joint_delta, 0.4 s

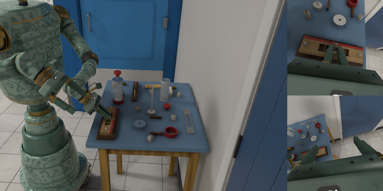R joints 39 79 -33 134 70 -69 -116, 480 -313 267, 76 16 -63, 20 -98 0, 110. L joints 53 -11 -83 74 41 -118 -46, 486 -89 55, 69 19 -70, 27 -96 0, 16. Torso joints 382. Base. Camera 898 -931 717, -23 83 -51, 96 29 3

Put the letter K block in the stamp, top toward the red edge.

R499501500500499501500500 L500501500501500500500514 B500500500
